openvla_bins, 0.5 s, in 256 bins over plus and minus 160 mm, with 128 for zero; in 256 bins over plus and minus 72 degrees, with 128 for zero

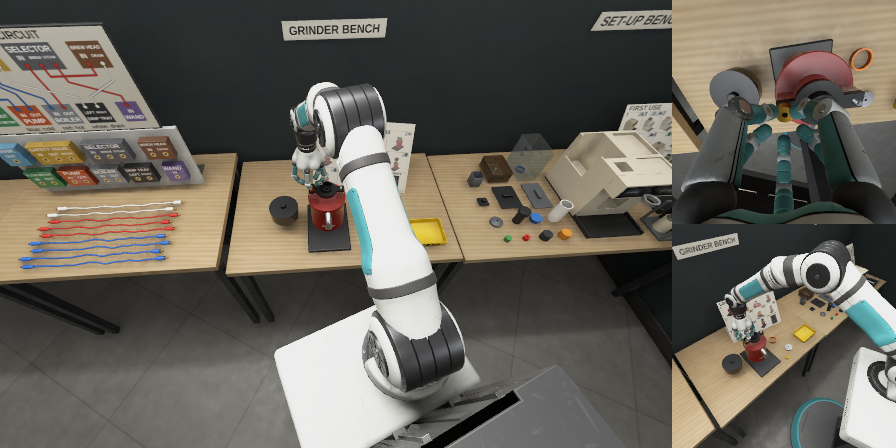R -90 -155 1035, 0 57 82, 54 69 -49, 33, tips 0 -24 146, 23 -7 146, 14 20 146, -14 20 147, -23 -8 146. Base. Camera 1007, 0 -58 -82

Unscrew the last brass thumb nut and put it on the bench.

129 141 147 128 128 128 41 128 132 128 125 129 127 126 125 127 131 125 128 131 129 128 128 128 128
